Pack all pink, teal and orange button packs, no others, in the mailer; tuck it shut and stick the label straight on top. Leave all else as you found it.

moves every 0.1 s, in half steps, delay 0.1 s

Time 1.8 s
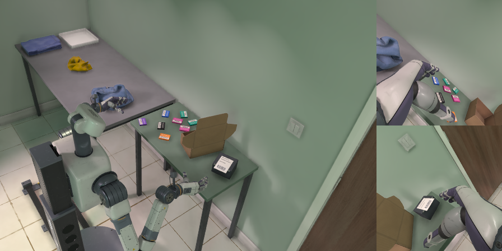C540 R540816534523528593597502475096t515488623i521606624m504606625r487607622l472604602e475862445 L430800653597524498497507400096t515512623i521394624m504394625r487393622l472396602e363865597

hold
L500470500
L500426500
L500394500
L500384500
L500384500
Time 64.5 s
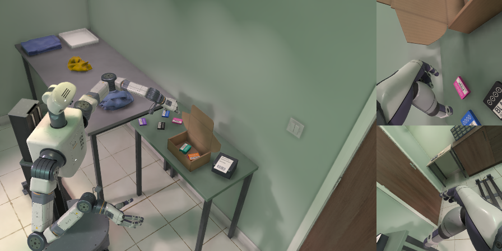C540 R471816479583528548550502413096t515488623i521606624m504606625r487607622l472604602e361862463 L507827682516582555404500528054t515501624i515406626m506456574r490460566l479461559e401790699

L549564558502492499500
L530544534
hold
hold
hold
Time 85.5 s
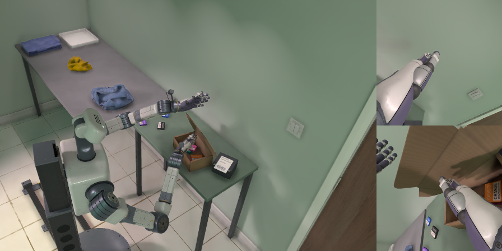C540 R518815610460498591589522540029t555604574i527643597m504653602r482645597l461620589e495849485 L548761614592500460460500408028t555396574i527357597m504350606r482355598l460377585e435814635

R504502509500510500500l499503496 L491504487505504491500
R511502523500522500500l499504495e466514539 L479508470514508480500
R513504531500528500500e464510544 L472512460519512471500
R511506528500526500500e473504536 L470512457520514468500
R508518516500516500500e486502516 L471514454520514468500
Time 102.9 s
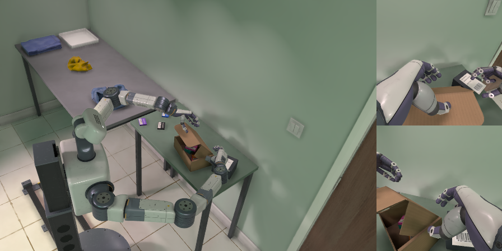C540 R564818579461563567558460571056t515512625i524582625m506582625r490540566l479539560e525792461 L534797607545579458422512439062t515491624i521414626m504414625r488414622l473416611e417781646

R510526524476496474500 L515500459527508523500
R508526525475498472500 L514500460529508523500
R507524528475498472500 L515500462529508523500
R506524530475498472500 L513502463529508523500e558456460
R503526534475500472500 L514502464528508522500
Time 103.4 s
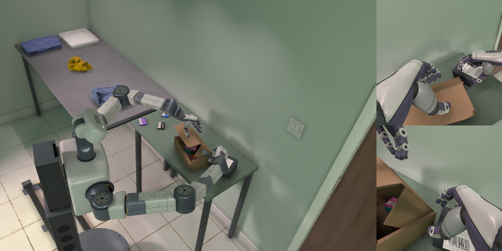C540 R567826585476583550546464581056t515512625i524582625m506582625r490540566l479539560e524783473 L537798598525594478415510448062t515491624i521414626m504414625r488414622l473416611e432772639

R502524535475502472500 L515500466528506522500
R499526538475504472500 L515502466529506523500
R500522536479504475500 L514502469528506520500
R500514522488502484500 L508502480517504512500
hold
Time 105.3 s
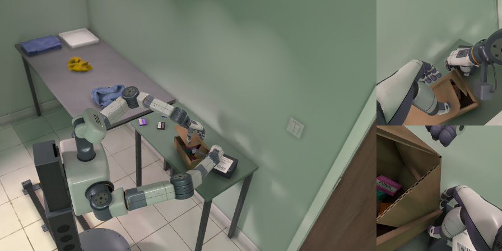C540 R568838594504591541540461583056t515512625i524582625m506582625r490540566l479539560e521779485 L540803590505600502411505455062t515491624i521414626m504414625r488414622l473416611e448765627

R490506494 L500546500505500493500e495516509
L504548504507500488500e495516509
L512544507507500483500
R500502500 L519538511505500488500
L524534513501500497500
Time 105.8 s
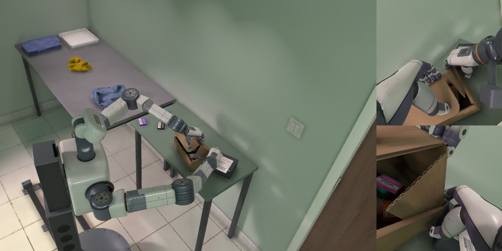C540 R567840593506589545540456581056t515512625i523583625m506582625r490540566l479539560e523782482 L541813591513599506412514455063t515493624i521414626m504414625r488414622l473416611e447769628

L524528513496500506500
L524526513495500512500t500497501
Ri501498500 L521522510t500495501
L512522507500500500500
Ri501497500 L499524503507500488500t500493500
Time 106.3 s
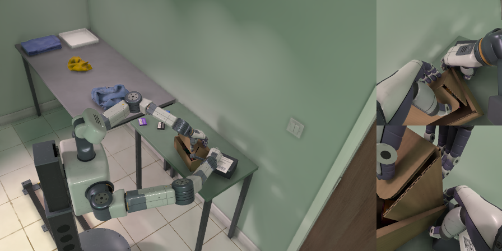C540 R567840593506589545540456581056t515512625i523584625m506582625r490540566l479539560e523782482 L547820593509600504411510455066t515496624i521414626m504414625r488414622l473416611e450773627

L489526496513500476500t501495500m500501500r500504500l499498499
L482528491516500470500t501483499i500508499m500506499r500505500l499501499e484514517
L479528490515500468500t501471497i500515499m500509499l499501499e484518517
R498500501502500499500i500497500 L481524489511500477500i500515499m500509499l499499498e488516512
R500500500i499500500 L481520489t501490499i500507500m500504500l500501499
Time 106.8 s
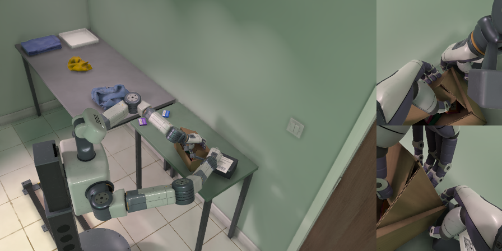C540 R567840593506589545540456581055t515512625i524582625m506582625r490540566l479539560e523781482 L545826593528595515415532457052t515484624i521417625m504417625r488418622l473420611e447777630

L488512493495500512500t500507500i500499500m500498500r500499500l500499500
Ri500501500 L488508495486500529500t500515501i500494500m500495501r500498500l500497500
Ri500501500 L486510494481500534500t500513501i500493500m500494501r500495500l500498500
L482516491484500530500t500509500i500493500m500494500r500494500l500497499
L483524493489500523500t500508500i500494500m500495500r500493500l499492498
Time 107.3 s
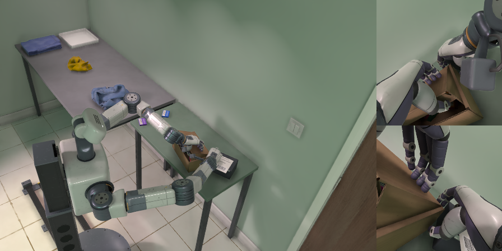C540 R566840593506589546539456580055t515512625i524582625m506582625r490540566l479539560e523782481 L541827591519598510413522456062t515490625i521414625m504412625r488417622l473419611e447776630

L486526494494500514500t500506500i500496500r500495500l499492498
L488528493495500509500t500503500l499492498
L488526493t500500499i500501500m500504501l500494498e502504499
L491518495497500504500t500491500i500504500m500504500
Lt500490501i500505501m500504501r500503500l500501500
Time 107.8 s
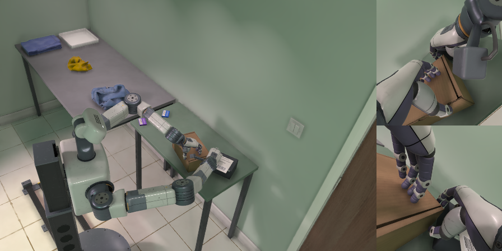C540 R567840593506589546540456580056t515512625i524582625m506582625r490540566l479539560e523782481 L537833589509600505411510455078t515499624i521407625m504404625r487409622l472409609e448777630

Lt500489501i500506501m500506501r500504500l500503501
Lt501488500i500507500m500507500l500503501
Lt501488500m500507500
Lt501487500i500507500
Lt501485499i500508500m500506500r500502500l500502500
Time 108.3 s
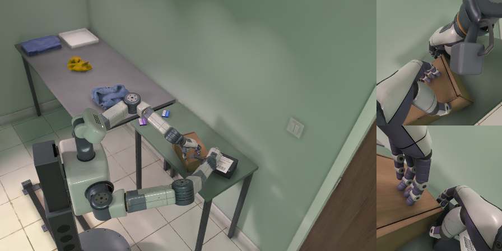C540 R566840593506589546539456580056t515512625i524582625m506582625r490540566l479539560e523782481 L537833588509599504411510455069t515494625i521411625m504407625r488413622l472411609e447777630

R504504503 Lt501485499i500509500m500507500r500503500l500503500
Lt500489499i500507500m500505500r500503500
Lt500494500i500505501l500501500
Lt500497500i500503500m500501501
Lt500499500i500501500
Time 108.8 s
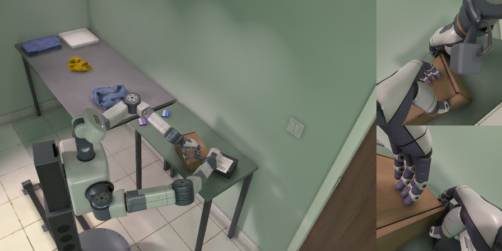C540 R567840593506589546539456580056t515512625i524582625m506582625r490540566l479539560e523782482 L537833588509599504411510455061t515489625i521414626m504412625r488416622l473414609e447777630

Lt500501500
R504492500 L498496501t500501500m500499501
R509474496 L496470502t500499500i500503500m500501501r500503500l500503500
R515458481t500511500i500488500m500488500 L494452510500508504500t500504500i500497500m500498500r500493500l500496499
R518450460505502497500 L490452525503518505500t500507500i500495500m500497500l500492499
R521450443508502494500t500511500i500488500m500488500 L486466540504528507500t500498500i500502500m500501500r500500499l500499500
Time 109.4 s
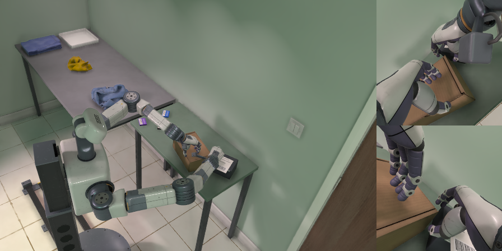C540 R569834591507589546540455580044t515517625i524576626m506576626r490540566l479539560e523779480 L536827590507600504409508458064t515492625i521413625m504412625r488414622l472413609e446775631

R523452433512502492500t500504500 L487478551503534510500t500484499i499510500m500505500r500504500
R525454428512504492500t499504500i500496500m500496500 L488484557503536510500t500496500i500504500e457492526
R525454423513504491500t500504499i500497499m500497499 L488486557504536509500t500495500i500503500
R522454422516504488500t501514496i499493498m500493497r500501498l500501498 L485484556504538509500t500506500i500498500m500502500r500501500
R522462418518504487500t500502500i501500500m500499500r500501500l500501500 L485486556505538511500
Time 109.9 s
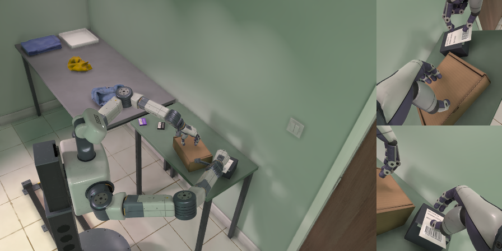C540 R575821573515582555538444573024t516527624i524565625m506566625r490540566l479539560e524776460 L532821604500600507401501488053t515485625i521419625m504416625r488416622l473414609e435773637

R518476424520504486500i500502501m500502501l500500501 L486488558505538511500i500498500
R512494434523504484500r500500501 L488488557505538511500
R503510452523506484500i500501500 L487486555504538509500
R497526466523506484500 L487486555504536509500
R491540482523506484500 L488486553504534509500
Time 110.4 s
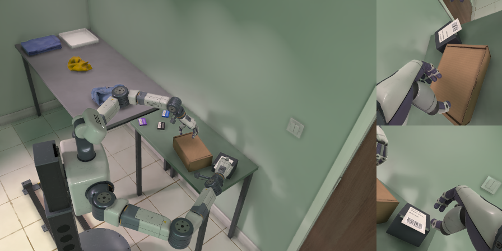C540 R578817557529567568532426560023t515528625i524566625m506566625r490541566l479539560e521794438 L529817618495599511403492521057t515489624i521417625m504417625r488416622l472414609e429775641

R487556495522506485500 L489490550504532509500
R483562506522506485500 L488490548504532509500
R478572520520504486500 L487488551504534509500e509494496
R475580526518504487500 L486486554504536509500
R482560518512504492500 L491490536504524507500
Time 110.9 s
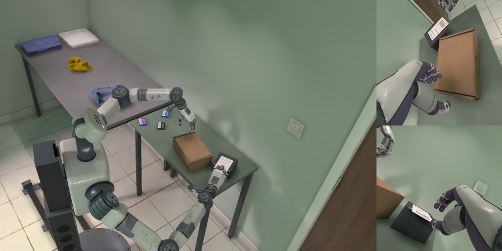C540 R574831558540549577523413544024t515528625i524566625m506567625r490541566l479539560e508835441 L525814632491598517414484549057t515490624i521417625m504417625r488416622l472414609e430776641

R495526507 L495500513502510504500
L500500500
hold
hold
hold
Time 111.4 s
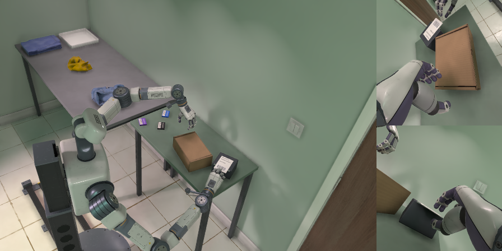C540 R573837559542546578521411540024t515528625i524566625m506567625r490541566l479539560e497849450 L524813635490598519419481555058t515490624i521417625m504417625r488416622l472414609e431775640

hold
R497498499
R497496499
hold
hold
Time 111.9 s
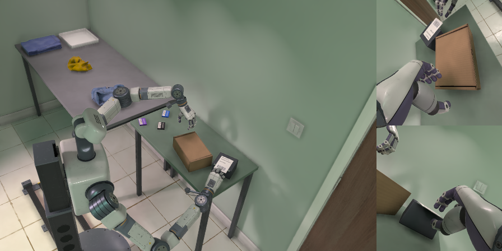C540 R573836559542546578521411540024t515528625i524566625m506567625r490541566l479539560e498849449 L524813635490598519419481555058t515490624i521417625m504417625r488416622l472414609e431775640

hold
R506500513t500504499i500499500m500499500l500500499
R512500525t500509498i499497499m500496499r500500498l500500498
R516500532t500504499i500499500m500498500r500500499l500500499
R517500530t500508498i500497499m500497499r500500498l500500499
R516500528t500496501i500500501m500500501r500500501l500500501e501504542
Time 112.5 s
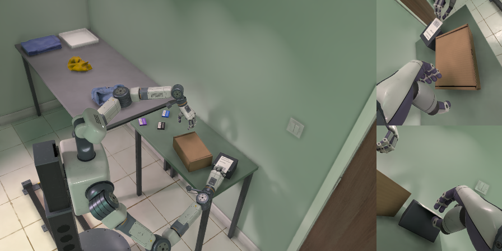C540 R575836564542546578521411540015t515534623i523564625m506564625r490540565l478539559e499849454 L524813635490598519419481555058t515490624i521417625m504417625r488416622l472414609e431775640

R515500526e500502540
R509502518e501500524
R504500507
hold
Rt500505500i500494500m500494500
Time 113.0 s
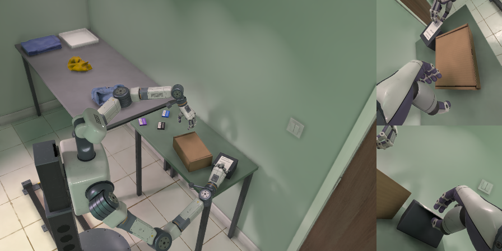C540 R578837569542546578521411540019t515530624i523564626m506564626r490540566l478539560e499849462 L524813635490598519419481555058t515490624i521417625m504417625r488416622l472414609e431775640

hold
Rt500505500i500494499m500494499
Rt500504500i500494499m500494499
Rt500504500i500495500m500494500
Rt500504500i500496500m500495500
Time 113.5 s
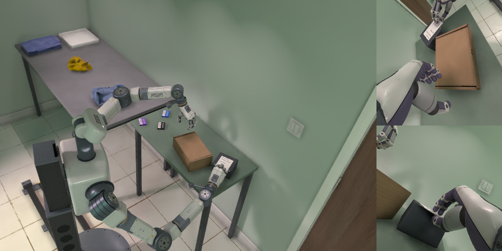C540 R578837569542546578521411540004t515536624i523556625m506555625r490540566l478539560e500849462 L524813635490598519419481555058t515490624i521417625m504417625r488416622l472414609e431775640

Rt500504500i500495500m500496500
Rt500505500m500500499
Rt500505498i500498499m499497498
Rt501512496i499496498m499494497r500500498l501500498
Rt501517493i498492496m499491496r500500497
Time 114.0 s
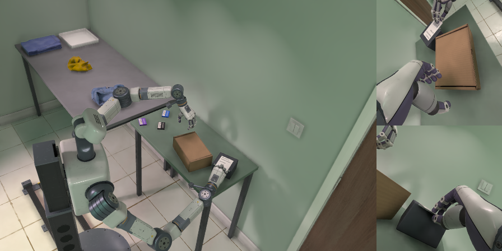C540 R578836569542546578521411540000t515538625i524553626m506553625r490540566l478539560e499849461 L524813635490598519419481555058t515490624i521417625m504417625r488416622l472414609e431775640

Rr500500497l501501497
Rm499490496r500500497
Rr500500497l501500498
Rr500500497l500500498
Rt502515494i497492497m500491495r500500497l500500498
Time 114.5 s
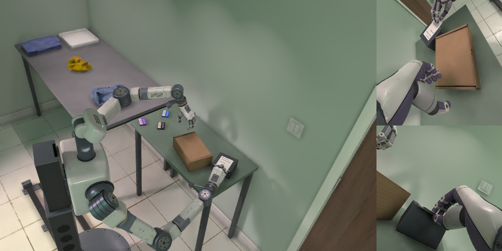C540 R578836569542545579521411540000t515540624i524552625m505552626r490540561l479540556e499849462 L524813635490598519419481555058t515490624i521417625m504417625r488416622l472414609e431775640

Rl500500498
Rr500501497l500501498
R499498498
R498486496
R497472495t502514494r500501499l500501498
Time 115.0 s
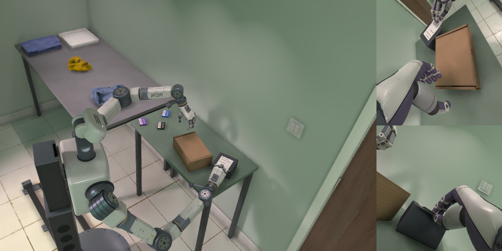C540 R578835569542545578521411540000t515541624i523552625m506552625r490541557l478541553e500849462 L524813635490598519419481555058t515490624i521417625m504417625r488416622l472414609e431775640

R496460491
R493448486
R493440486t502513495r499501499
R494436487
R492434488
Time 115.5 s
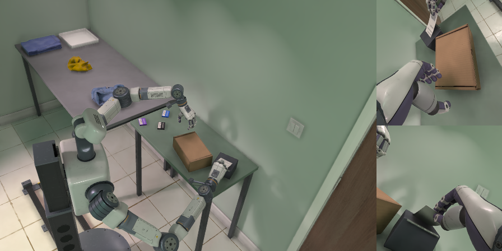C540 R576823566542546578521411540000t515541623i523552625m506551625r490542556l478542551e507839452 L525813635490598519419481555058t515490624i521417625m504417625r488416622l472414609e431775640

R484436495500502500500
R477440507500506500500
R461450530501514502500
R445462556501524502500
R433476573498530501500
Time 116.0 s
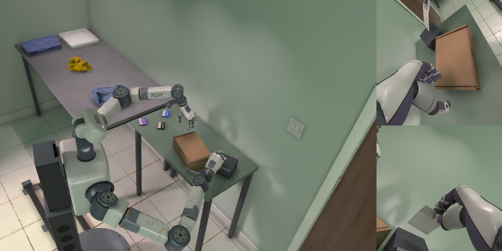C540 R570808569548545576525411538000t515541623i523552625m506551625r490543556l478542551e519814443 L525813635490598519419481555058t515490624i521417625m504417625r488416622l472414609e431775640

R427482583498532501500e519468593
R424486586498532501500e511484613
R424490586498532501500e499498625
R424498586498532501500e485510637
R426504585498534501500e470516642
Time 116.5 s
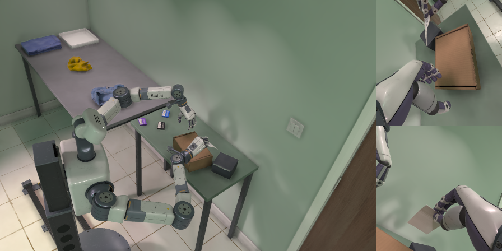C540 R552804590566546559535411531000t515541623i523552625m506551625r490543556l478542551e523806468 L525813635490598519419481555058t515490624i521417625m504417625r488416622l472414609e431775640

R425510588498534501500e453516650
R425512588500534500500e438516646
R440510568500526500500e442510613
R469506533
hold
